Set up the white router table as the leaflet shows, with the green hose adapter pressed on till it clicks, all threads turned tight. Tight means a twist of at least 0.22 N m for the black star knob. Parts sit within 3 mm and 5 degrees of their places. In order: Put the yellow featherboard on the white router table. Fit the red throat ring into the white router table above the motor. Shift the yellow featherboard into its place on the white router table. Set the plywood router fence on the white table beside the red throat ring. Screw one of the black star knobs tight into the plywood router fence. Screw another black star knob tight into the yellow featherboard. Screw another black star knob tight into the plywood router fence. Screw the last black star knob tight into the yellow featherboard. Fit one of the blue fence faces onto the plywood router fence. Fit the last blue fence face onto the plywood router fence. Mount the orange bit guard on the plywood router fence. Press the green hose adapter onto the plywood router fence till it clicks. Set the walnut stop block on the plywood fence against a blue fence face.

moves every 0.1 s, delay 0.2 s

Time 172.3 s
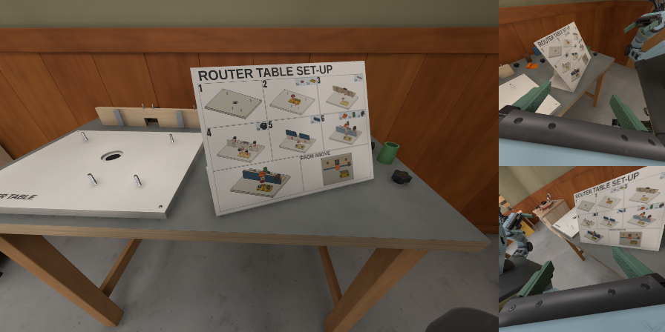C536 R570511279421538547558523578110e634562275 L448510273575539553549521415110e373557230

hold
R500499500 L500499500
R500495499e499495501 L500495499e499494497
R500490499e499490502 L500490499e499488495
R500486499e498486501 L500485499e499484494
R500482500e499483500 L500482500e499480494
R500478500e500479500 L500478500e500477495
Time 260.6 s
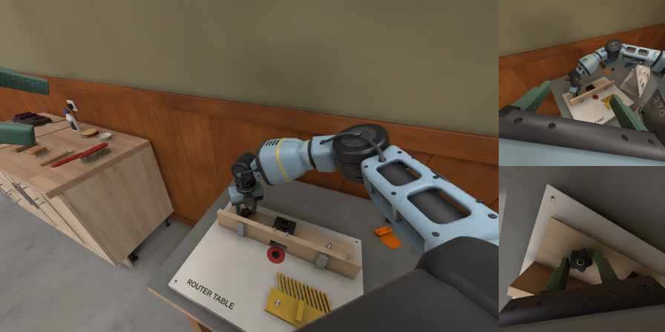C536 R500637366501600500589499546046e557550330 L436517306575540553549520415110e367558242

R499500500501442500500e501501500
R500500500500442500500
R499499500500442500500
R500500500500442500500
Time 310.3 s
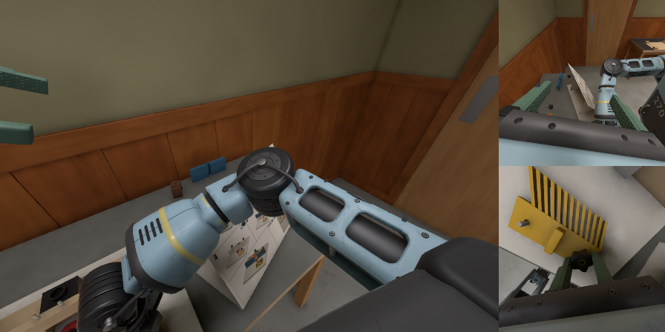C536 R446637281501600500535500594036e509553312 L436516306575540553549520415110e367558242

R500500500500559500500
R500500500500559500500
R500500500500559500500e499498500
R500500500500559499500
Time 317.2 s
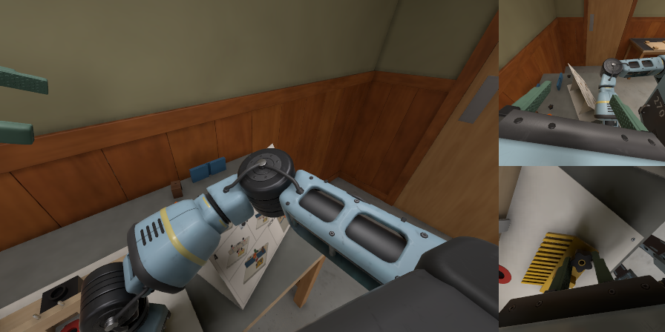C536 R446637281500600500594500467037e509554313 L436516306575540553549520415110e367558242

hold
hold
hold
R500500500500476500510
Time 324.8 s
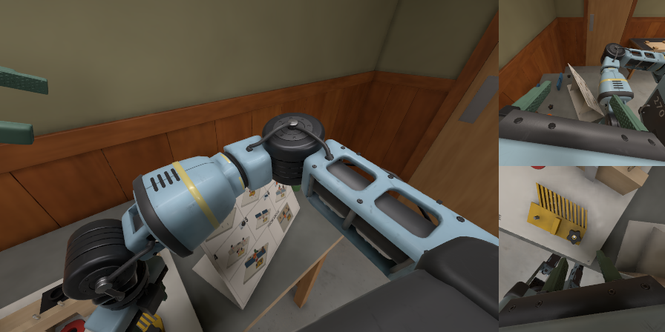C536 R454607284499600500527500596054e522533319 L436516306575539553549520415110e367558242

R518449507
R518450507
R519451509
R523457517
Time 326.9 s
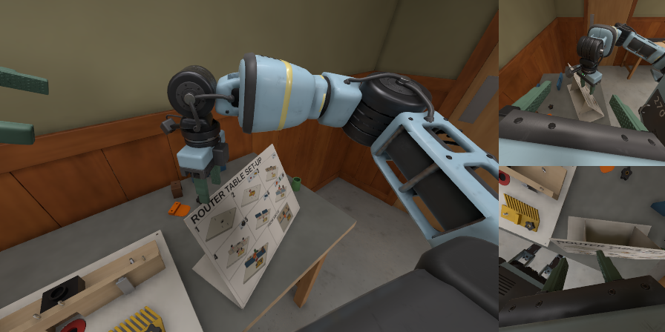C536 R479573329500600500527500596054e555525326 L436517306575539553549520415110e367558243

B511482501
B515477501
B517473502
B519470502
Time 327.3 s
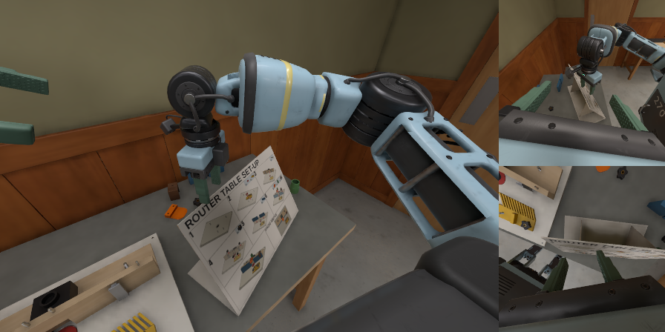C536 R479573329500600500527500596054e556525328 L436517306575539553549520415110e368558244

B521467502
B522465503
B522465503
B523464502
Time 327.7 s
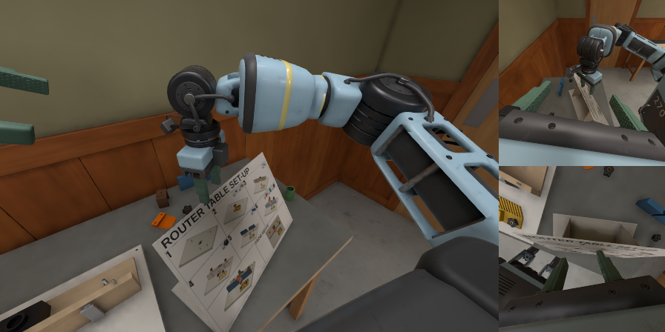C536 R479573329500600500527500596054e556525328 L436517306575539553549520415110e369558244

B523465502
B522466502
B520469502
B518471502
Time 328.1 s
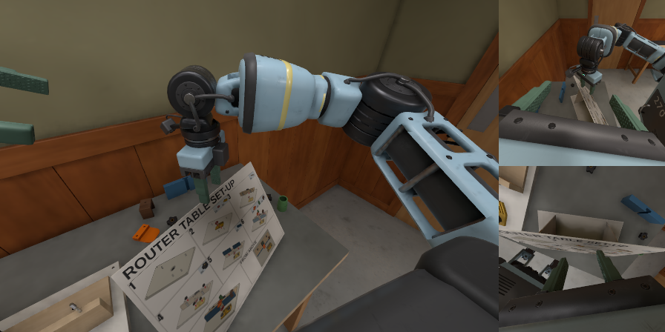C536 R479573329500600500527500596054e556525327 L436517306575540553549520415110e368558244

B515475502
B512480502
B510485501
B507489501
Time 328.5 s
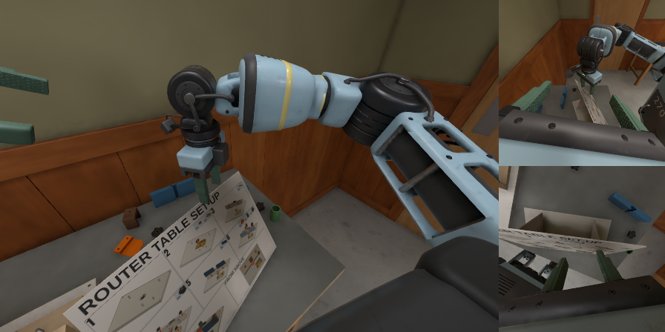C536 R479573329500600500527500596054e555525326 L436517306575540553549520415110e367558243

B504494500
hold
R499500498
hold
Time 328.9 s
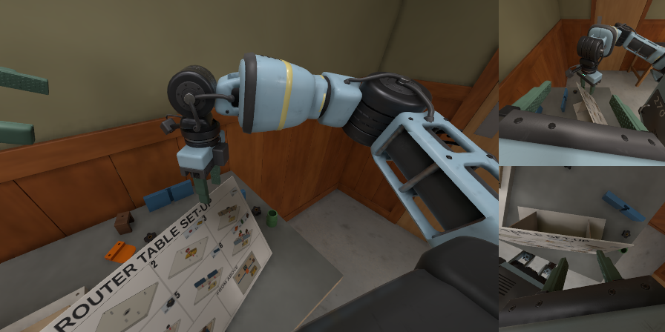C536 R479573329500600500527500596054e554525325 L436517306575540553549520415110e367558242

hold
hold
hold
hold
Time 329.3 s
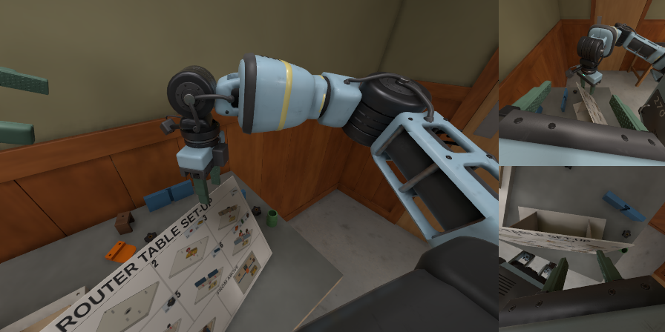C536 R479573329500600500527500596054e555525326 L436517306575539553549520415110e367558242

hold
R511505503505498504500
R524511508511495508500
R536514515515492510500
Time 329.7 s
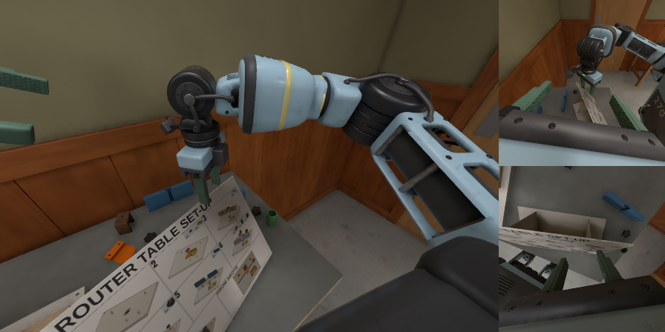C536 R479573329499600501526499597054e558525326 L436517306575539553549520415110e367558242

R541514522517491510505
R539511531514490505500
R532508539510489500504
R525512543504490496500
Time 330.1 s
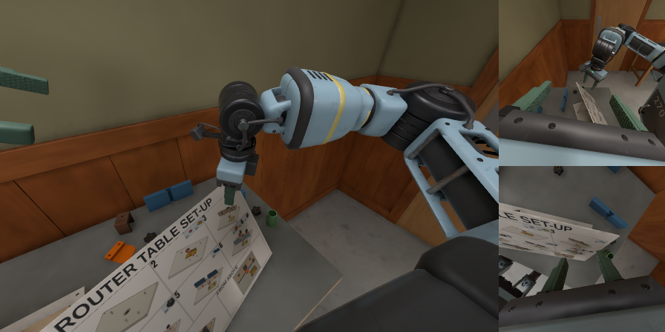C536 R495579337485596523516479597059e581531324 L436517306575539553549520415110e367558242

R519521543500492494500e509510499
R512532538496494494500e497512503
R507540532493495495500
R504545529491496495500
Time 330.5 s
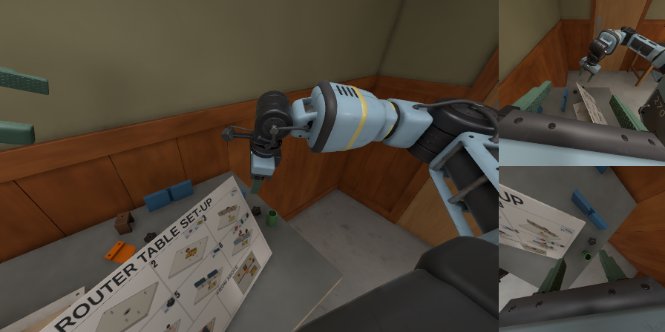C536 R506587355487596525501475597062e587536324 L436517306575540553549520415110e367558242

R503546528491496494500
R503546528491497494500
R503544527492497495500
R502543522493497496500
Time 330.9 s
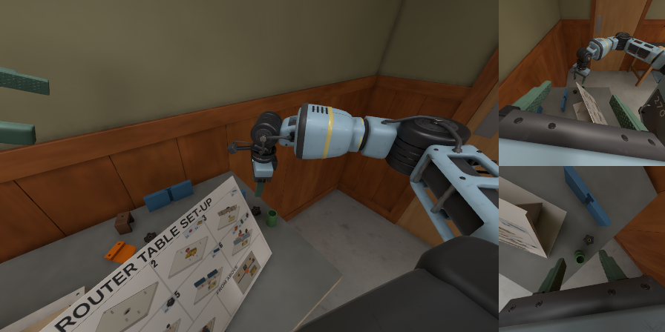C536 R509606368494599511493489599062e578546328 L436517306575540553549520415110e367558242

R502541517495498497500
R501532510497499498500
R500521503
R499510500
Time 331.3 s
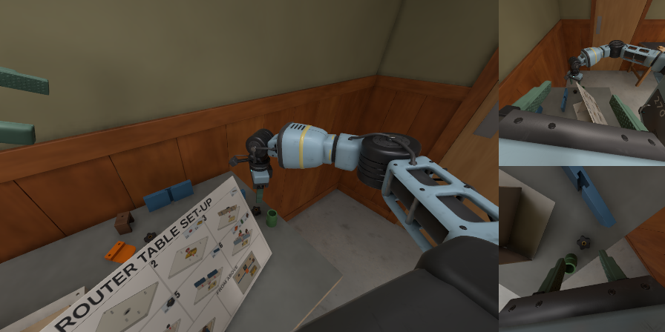C536 R511625376500600500489500599062e568555329 L436517306575540553549520415110e367558242

hold
hold
hold
R499513501500499500500
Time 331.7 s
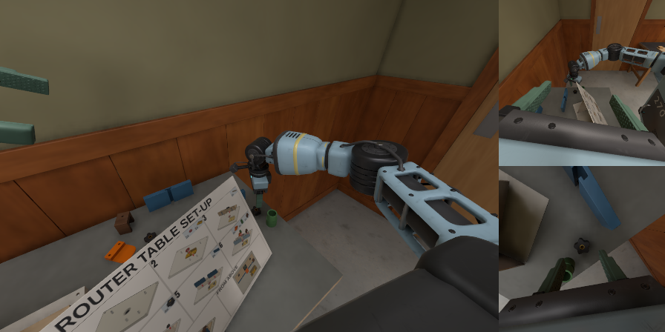C536 R510629377500600500489500599062e567557329 L436517306575540553549520415110e367558243

R499527501
R499533500500499500500
R499529500501499500500
R499524500
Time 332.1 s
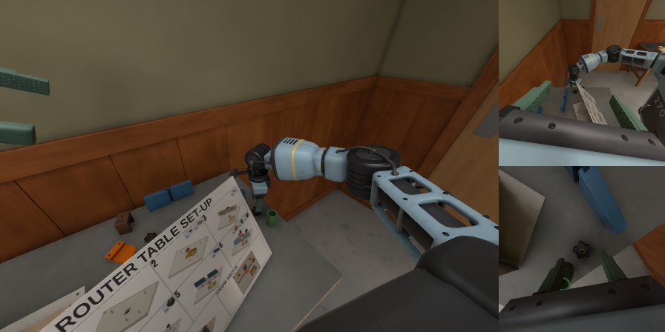C536 R510638377500600500488500599062e565562329 L436517306575540553549520415110e367558242

R499520500
R500511500
hold
hold
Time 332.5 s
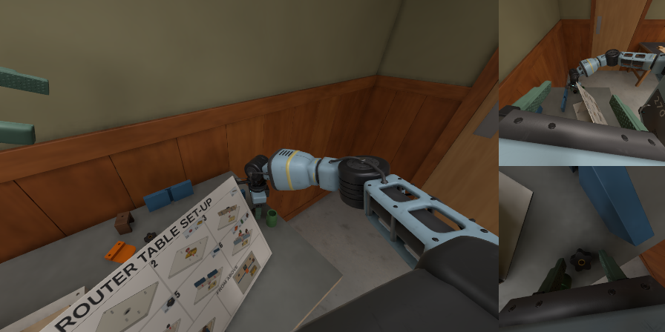C536 R510647377501600500487500599062e563566328 L436517306575540553549520415110e367558242

R500500500500500501464
hold
R500500500500500500500
hold
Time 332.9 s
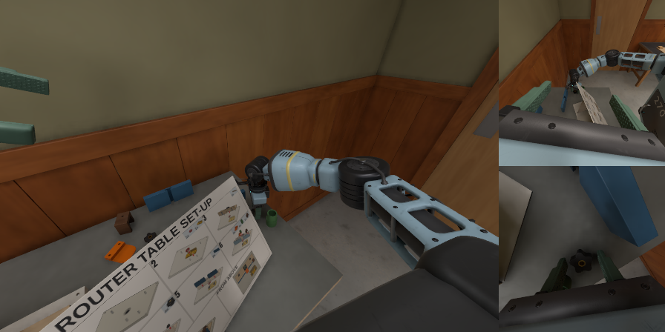C536 R510647377500600500487500599042e563566328 L436517306575540553549520415110e367558242

hold
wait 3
R500487500
R500473500e506482503
R500460500
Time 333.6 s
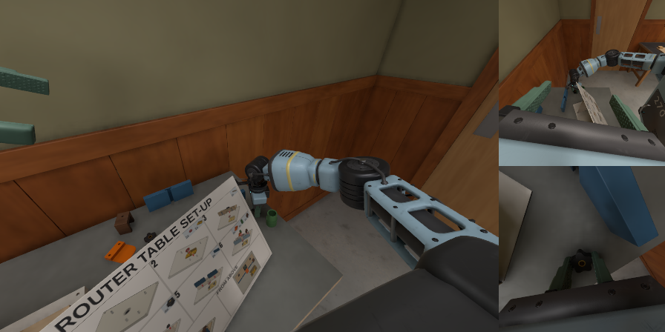C536 R510646377500600500487500599036e564565328 L436517306575540553549520415110e367558242

R501453499
R501449500
R501449500
R500449499
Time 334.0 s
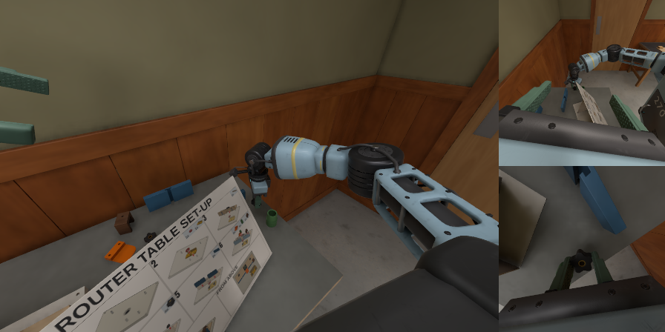C536 R510628377500600501487499599036e568554329 L436517306575539553549520415110e367558242

R500449500500500499500
R500449500
R500449500
R501453500
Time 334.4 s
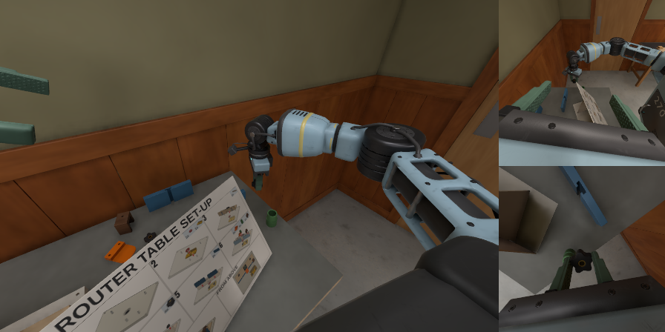C536 R510605377500600501487499599036e569544329 L436517306575540553549520415110e367558242

R501458500
R500470500
R500480500
R500490500
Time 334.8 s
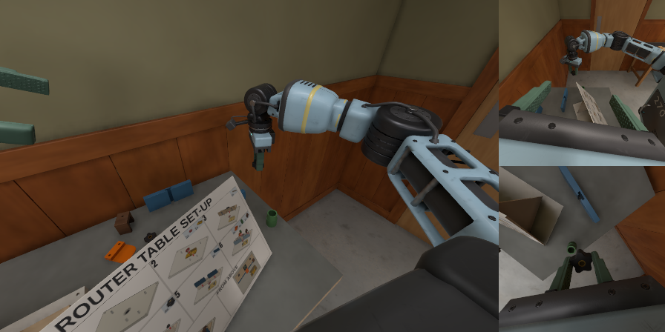C536 R510585377500600500487500599036e568536328 L436517306575540553549520415110e367558242

hold
hold
hold
B500501503
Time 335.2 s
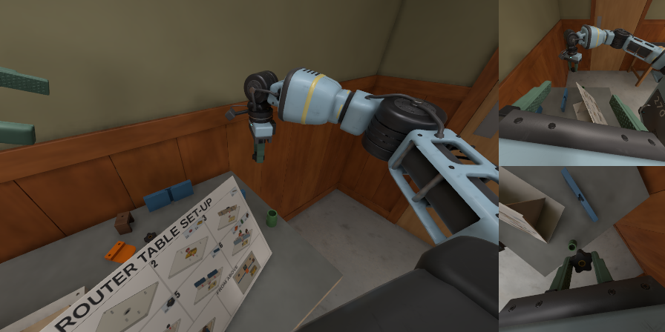C536 R510581377500600500487500599036e568534328 L436517306575540553549520415110e367558242

B500504510
B500507521
B500511533
B500515544
B500518552
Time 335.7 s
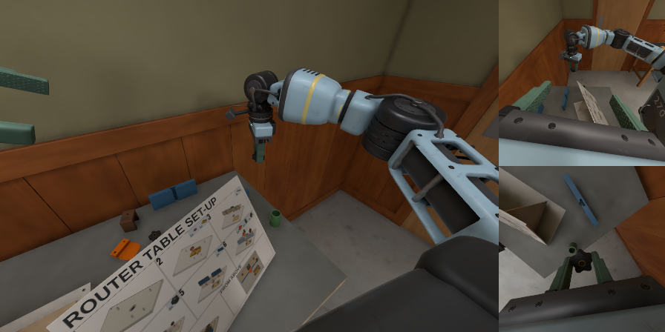C536 R510582377499600500487500599036e565535329 L436517306575540553549520415110e366558240

B500520560
B500522567
B499524572
B499525575
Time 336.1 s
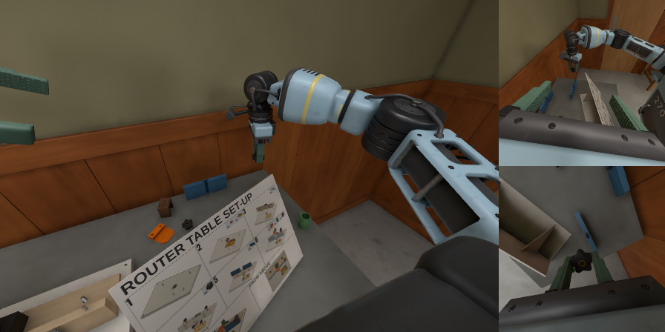C536 R510582377500600500487500599036e564535329 L436517306575540553549520415110e365558238

B499526578
B499526578
B499526576
B499524572
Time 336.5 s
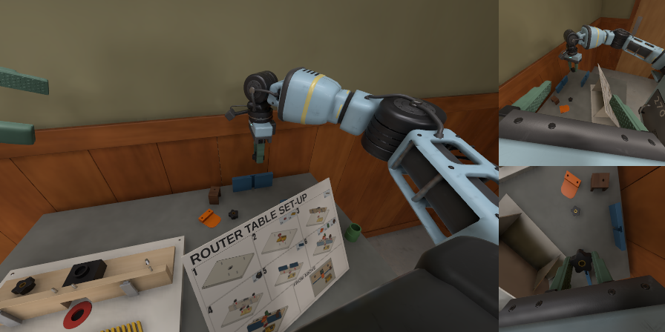C536 R510582377500600500487500599036e563534329 L436517306575539553549520415110e365558238

B500522566
B500520560
B500518552
B500515544
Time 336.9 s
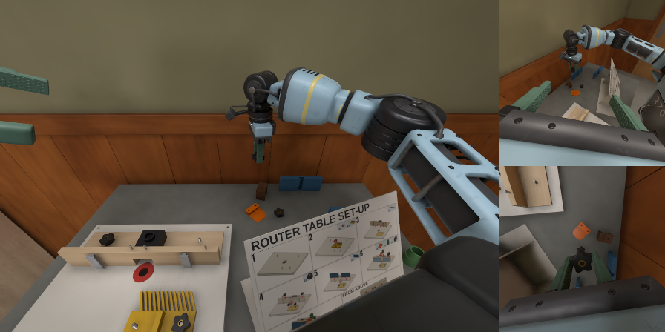C536 R510581377500600500487500599036e565534329 L436517306575539553549520415110e366558239

B500511534
B500507523
B500504511
hold
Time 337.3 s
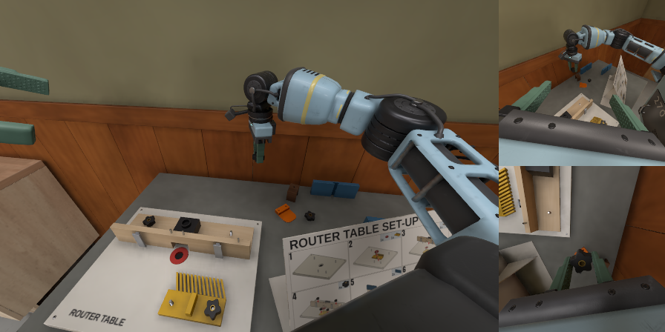C536 R510581377500600500487500599036e568534328 L436517306575539553549520415110e367558242

hold
hold
hold
hold
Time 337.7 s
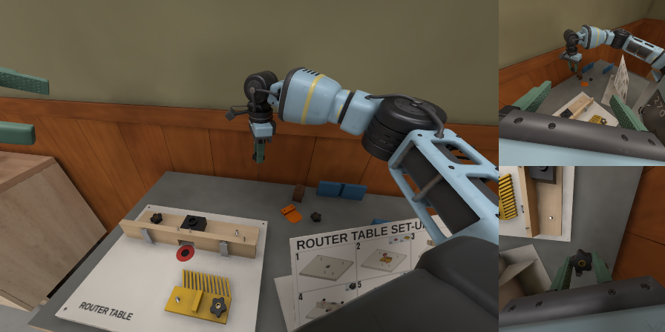C536 R510582377500600500487500599036e568534328 L436517306575540553549520415110e367558242

R497504496500491500500
R495508492500480500500
R493512488500472500500
R492513486500467500500
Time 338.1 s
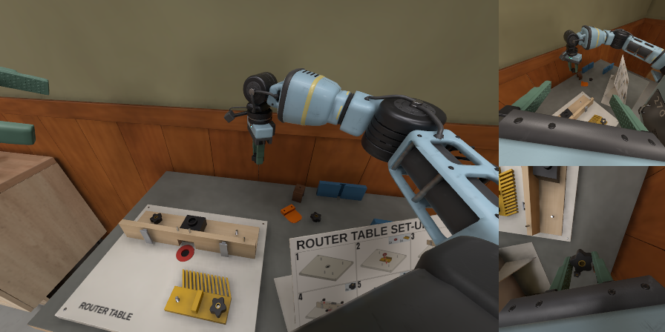C536 R509583375500600500473500596036e568535328 L436517306575540553549520415110e367558242

R491512486500465499500
R491509486500465500500
R490506485500465500500
R491503485500464500500
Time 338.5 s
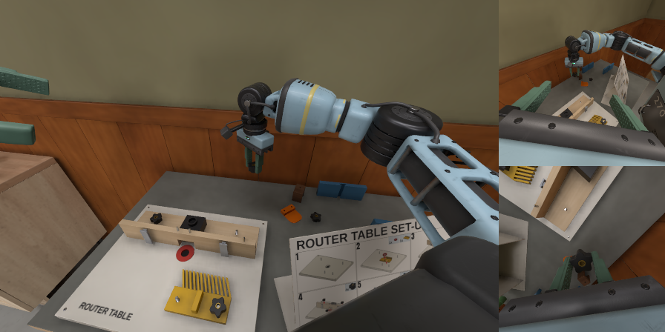C536 R505588369500600500429500570036e569538328 L436517306575540553549520415110e367558242

R491501485500464500500
R491500485500464500500
R490500485500464499500e497497500
R491501485500464499500
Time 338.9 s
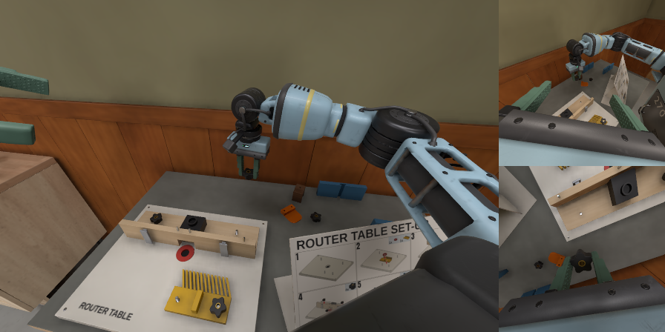C536 R501589363499600500403499522036e569540329 L436517306575540553549520415110e367558242

R491503485500464500500
R490509485500464500500
R491525486500466500500
R491541487500468500500
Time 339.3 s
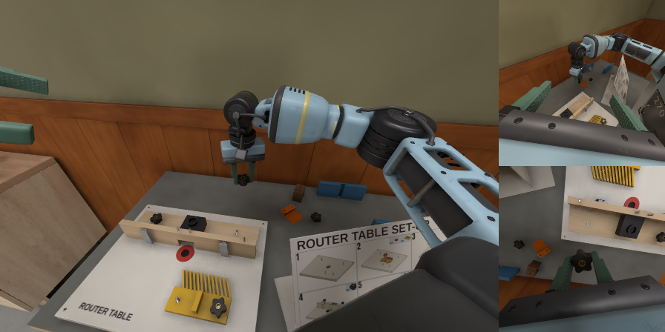C536 R496591356500600500405500468036e567540329 L436516306575540553549520415110e367558242

R492551488500470500500
R493554488500472500500
R494552489500475501500
R494547490500478501500e494520499
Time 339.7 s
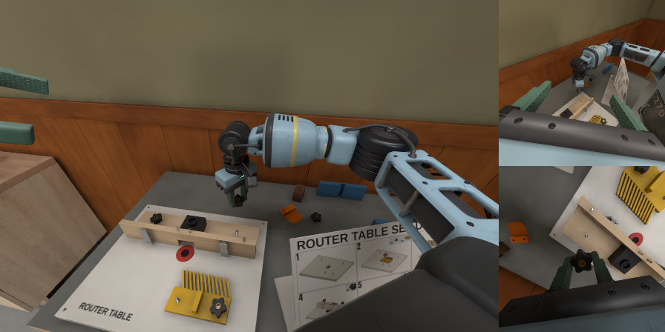C536 R493612351501600500429500429036e565551329 L436517306575540553549520415110e367558242

R496537494500485500500
R498524498501494500500
R499512499
R500503500500500500500
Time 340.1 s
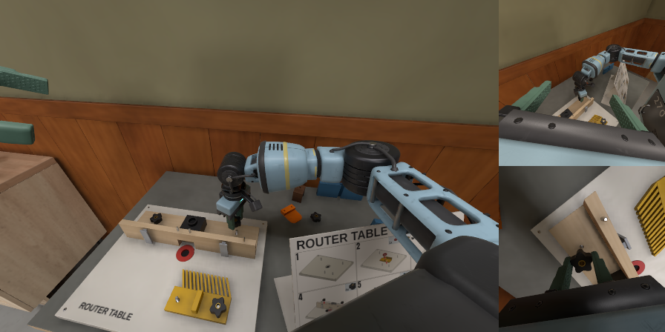C536 R491628348500600500447500415036e563558329 L436517306575540553549520415110e367558242

hold
R500500500
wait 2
Re499494501
Re497483501
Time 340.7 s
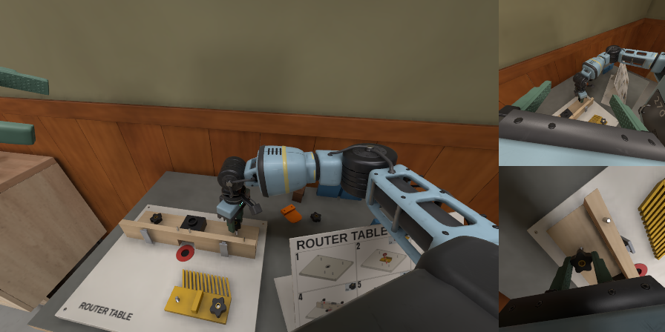C536 R491629348500600500447500415036e563559329 L436517306575540553549520415110e367558242

R500500500e494476501
Re493473501
R501501500e491474500
R501500500e490474499
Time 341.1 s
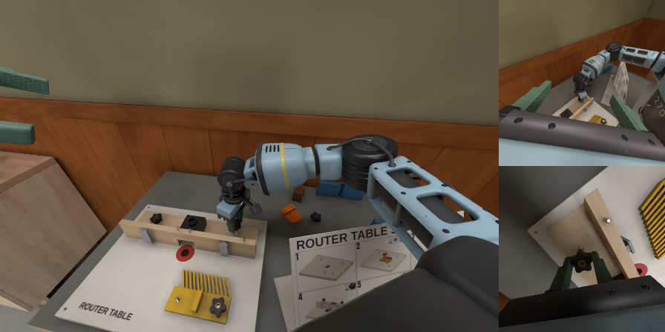C536 R491629348500600500448500415036e560550330 L436517306575539553549520415110e367558243

R501499500e489474498
Re488477497
R501500500e486477496
R501499501500500499500e485476495
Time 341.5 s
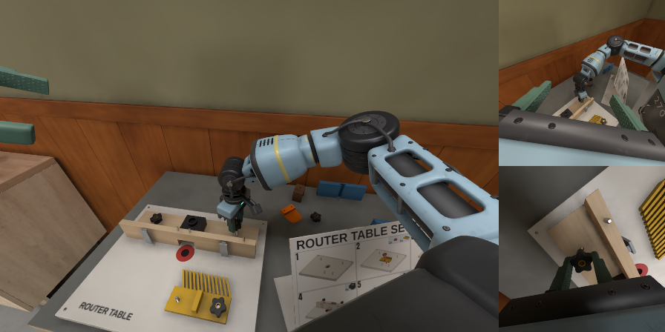C536 R491630348500600500448500415036e556539329 L436517306575540553549520415110e367558242

Re486480495
hold
R500498501
hold
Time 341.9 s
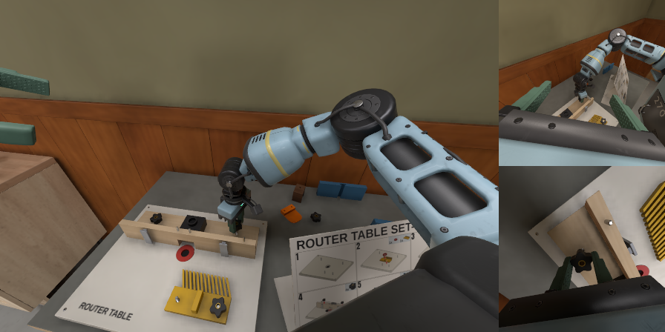C536 R491629348500600500448500415036e550531327 L436517306575540553549520415110e367558242

hold
hold
R498503500
R498506500e499508502
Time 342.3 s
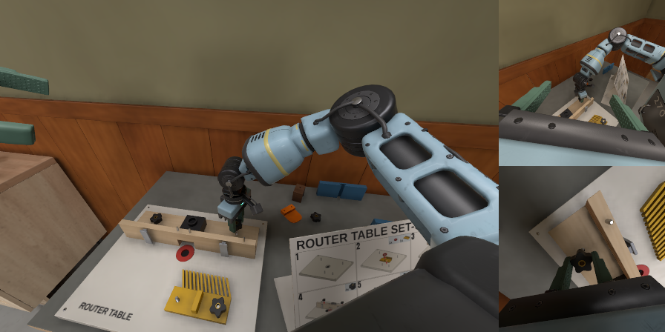C536 R491629348500600500448500415036e550531327 L436517306575540553549520415110e367558242

R499507500e502510502
R500505500e503509502
R499504500501500500500e503508502
R500505499e502509502
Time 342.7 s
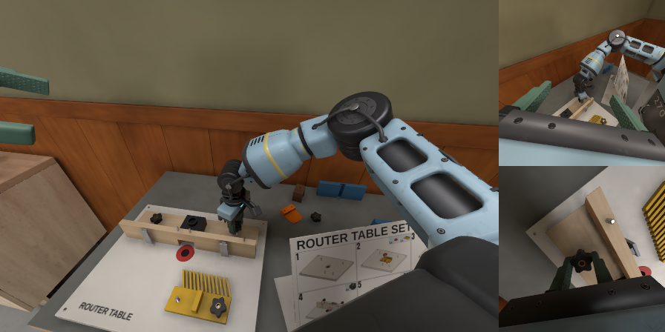C536 R490631348500600500448500415036e551534328 L436517306575539553549520415110e367558242

R500502500
hold
hold
hold
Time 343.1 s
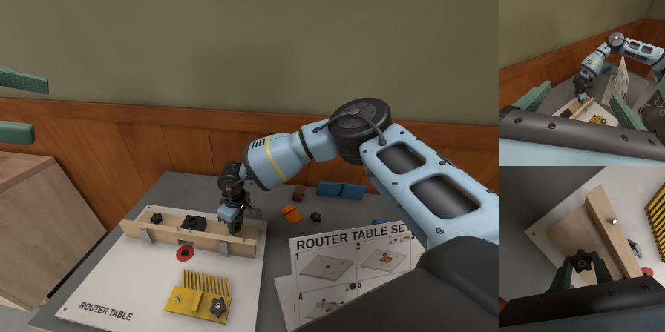C536 R490633348501600501448501415036e551537328 L436517306575540553549520415110e367558242

hold
R500500500
R500501500e503507501
R500504499e504511502
R500505500499500500500e503510502
R500506500e502510502
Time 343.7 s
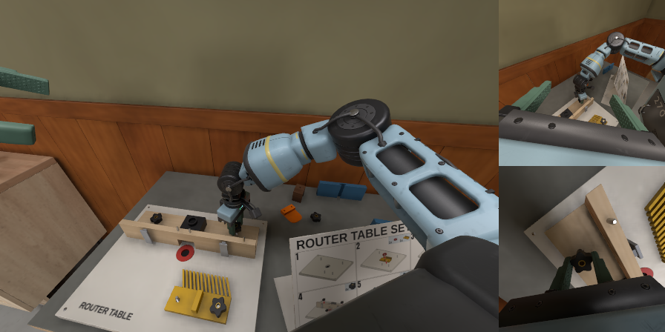C536 R490633348501600501448501415036e553539329 L436517306575539553549520415110e367558243

R500509500e503511502
R500500500e499498500
hold
hold
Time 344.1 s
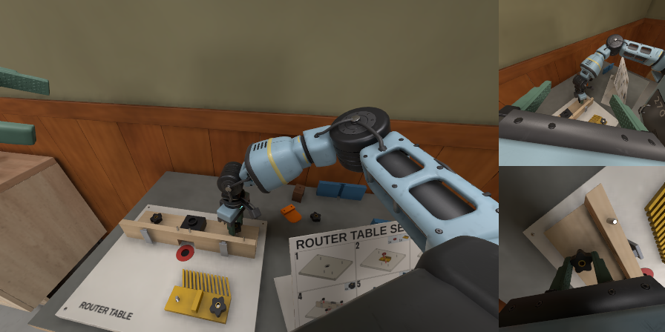C536 R490633348501600500448500415036e553540329 L436517306575540553549520415110e367558243

hold
hold
hold
hold
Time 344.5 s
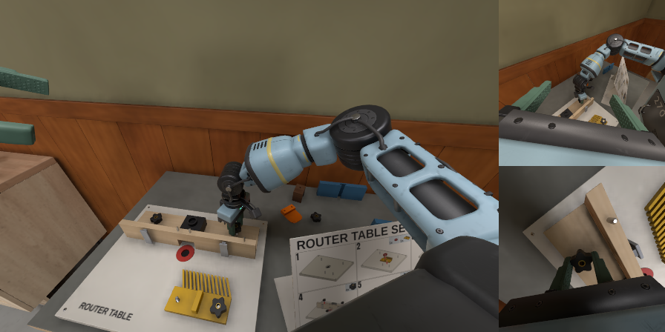C536 R490633348501600500448500415036e553540329 L436517306575540553549520415110e367558242

R501501501e502504500
R500502501e504507501
Re504508501
R500502499 L500501501
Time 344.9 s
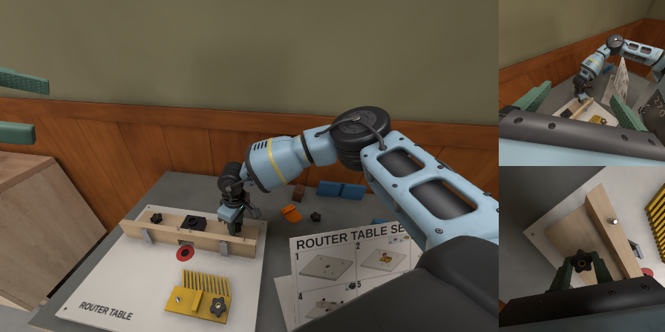C536 R490633349501600500448500415036e554541329 L436517306575539553549520415110e367558243

hold
R501502498500500500500
hold
R502502500
